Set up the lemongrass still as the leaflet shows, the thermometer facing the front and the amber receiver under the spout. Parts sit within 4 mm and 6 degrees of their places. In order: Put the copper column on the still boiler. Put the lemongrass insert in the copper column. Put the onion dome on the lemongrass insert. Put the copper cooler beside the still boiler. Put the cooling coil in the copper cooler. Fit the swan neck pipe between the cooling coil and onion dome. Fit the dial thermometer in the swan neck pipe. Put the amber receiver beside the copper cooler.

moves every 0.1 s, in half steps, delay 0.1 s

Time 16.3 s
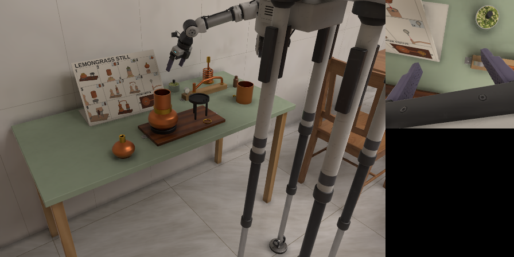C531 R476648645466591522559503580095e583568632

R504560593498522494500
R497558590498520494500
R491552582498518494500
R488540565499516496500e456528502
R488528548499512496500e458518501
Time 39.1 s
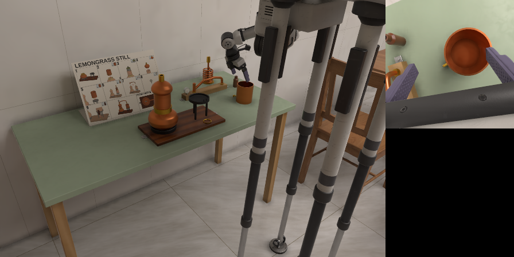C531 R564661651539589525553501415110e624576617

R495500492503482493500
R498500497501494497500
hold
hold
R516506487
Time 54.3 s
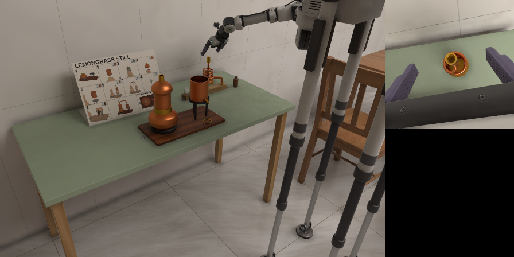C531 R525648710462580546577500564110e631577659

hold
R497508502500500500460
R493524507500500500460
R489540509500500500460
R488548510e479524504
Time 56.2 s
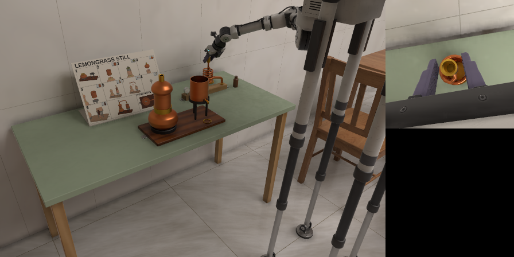C531 R522661713462580547577499564031e625585660

hold
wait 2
R499488498
R498466494
R499438484501498502500
R501418468501496502500
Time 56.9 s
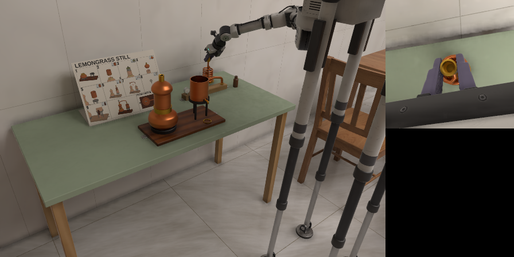C531 R521659713462580547577499564022e626583660

R501410454500496500500e522442493
R503410446500496500500e522438490
R504412440500496500500e523438487
R506414436500496500500e523440485
R509416434500496500500e527444482
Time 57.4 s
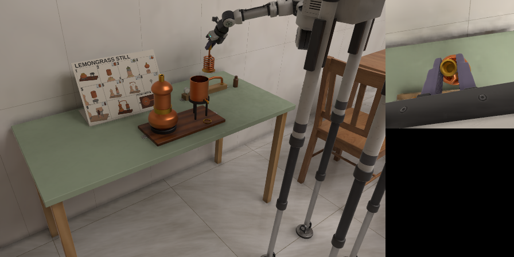C531 R522637701460580545575500566022e632569658

R512420430500494500500e527446480
R512424427500494500500e530456480
R516426425500496500500e532482486
R516430425500496500500e530486488
R515434428500496500500e525480486
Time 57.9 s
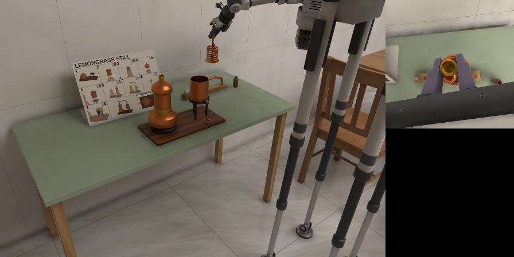C531 R525616682459580544572499569022e639557653

R512442437500496500500e517496494
R507454452e510510501
R503470472e506506501
R501488487e502498499
Re502498499
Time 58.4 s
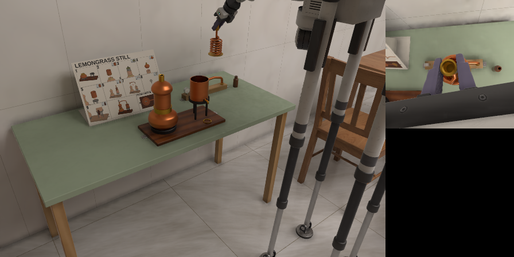C531 R528602668458580542570500571022e643556652

R500498500
hold
B498502500
B492507500
B483515500
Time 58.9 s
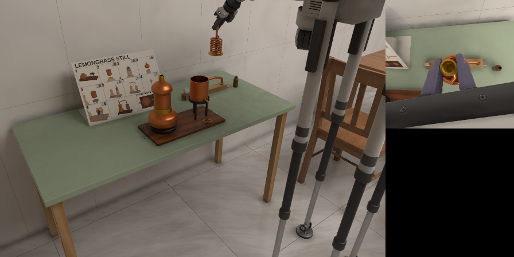C531 R528602668458580542570500571022e643555651

B474522499
B467529499
B461534499
B457537500
B454539499
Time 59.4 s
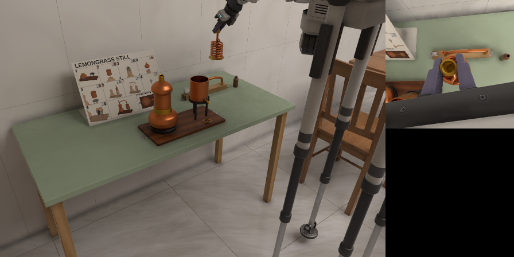C531 R528602649458580542571500571022e643555633

B454540499
B455539499
R500500500500498500500 B458537500
B462533499
B468527499
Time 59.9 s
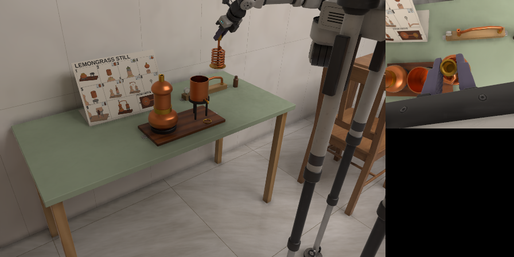C531 R527602617458580543570499571022e642556601

B476520499
B485513500
B494506500
hold
hold
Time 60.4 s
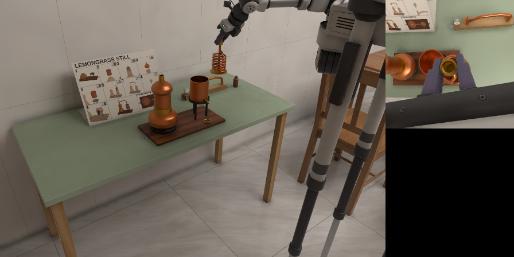C531 R527602603458580543570499571022e642556586

hold
hold
R499498498
hold
hold
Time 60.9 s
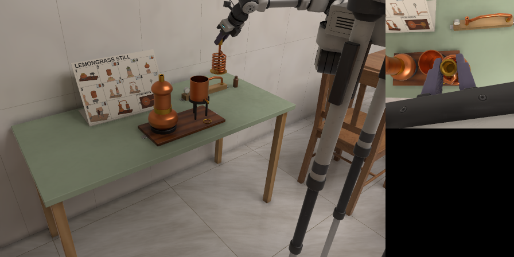C531 R527602603458580542570500571022e642556586

hold
R481498493
R458500487
R437502481
R428504478
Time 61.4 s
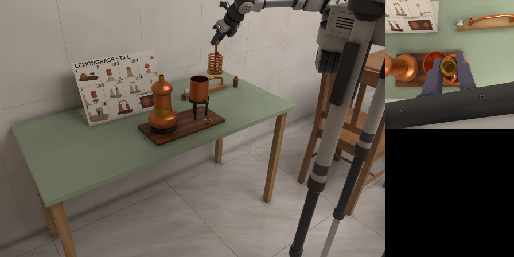C531 R521602602458580542570499571022e637555588

R430506477
R439512480e435496507
R458516487
R477518491
R491514497
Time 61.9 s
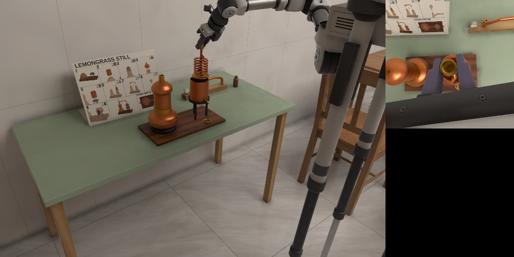C531 R506606597458580543570499571022e620555590

R497514499
R500514500
R502518499
R502526499
R502536499
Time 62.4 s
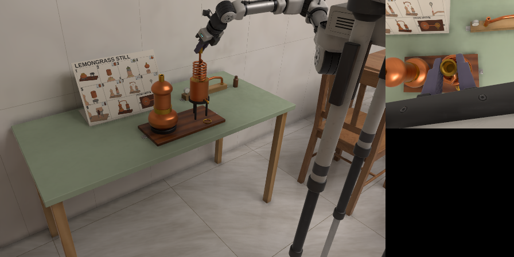C531 R505611597458580543570499571022e618557591

R500544500
R499548498
R499548498e496516505
R502548499
R502548499
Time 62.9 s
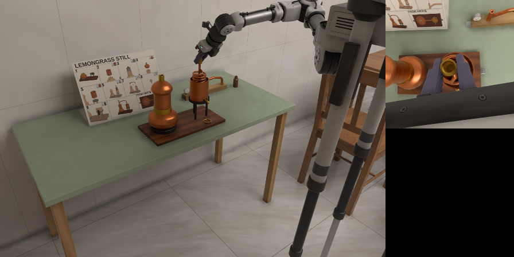C531 R505623596457580542570500571022e617563593

R502546499
R500538500
R500526500
R502512499
R502502499
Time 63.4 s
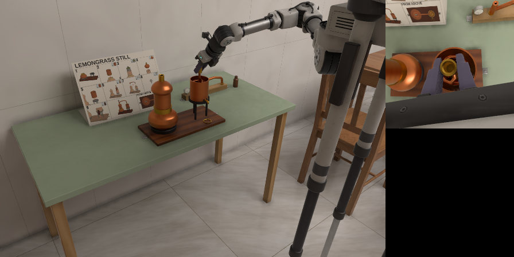C531 R505633596457580542570499571022e616569594

hold
hold
R500502500500500500529
hold
hold
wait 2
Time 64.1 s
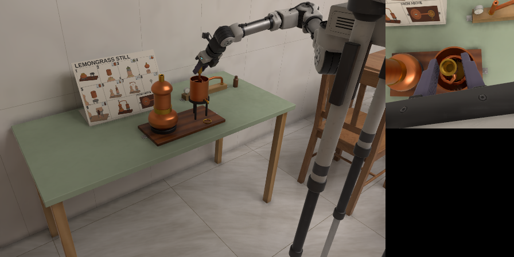C531 R505633596457580542570499571044e616569594

hold
R503488498
R507468493
R513448494498504501500
R517440501494512506500
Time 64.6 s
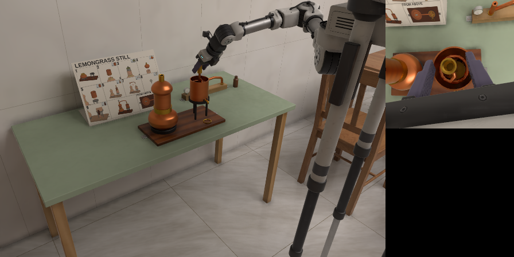C531 R506630596457580542570500571051e617567594

R521446517492520510500
R527458537489528512500e536492496
R529474555487532513500e534502497
R529492562488532515500e535512499
R527508563488530515500e533520500
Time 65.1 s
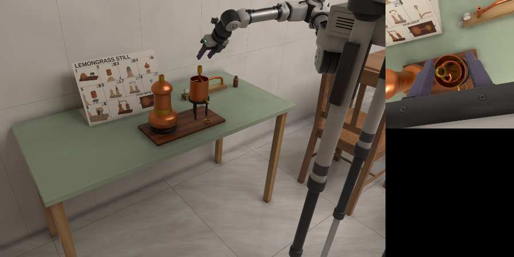C531 R512618602459580544582511556051e625564593

R525516565488530515500
R524524563488532515500
R521530561488532515500
R519532559488532515500
R518536557488530515500
